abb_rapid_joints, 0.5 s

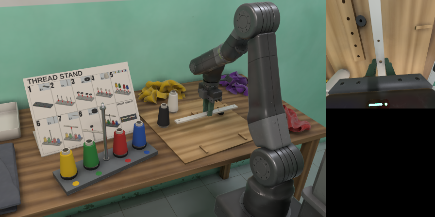R joints -2 33 92 0 55 89, 524 -46 77, 0 0 -100, -100 -7 0, 24. Torso joints 357. Base. Camera -488 649 777, 78 -37 -50, -41 -91 3
MoveAbsJ [-2.4,32.8,91.6,0.0,55.5,88.6], vmax, fine, tool0;
g_MoveTo 23.5;
Set_torso [356.5];
Set_base [0.0,0.0,0.0];

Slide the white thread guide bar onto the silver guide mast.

MoveAbsJ [-10.3,22.9,85.7,-0.2,71.2,94.8], vmax, fine, tool0;
g_MoveTo 16.6;
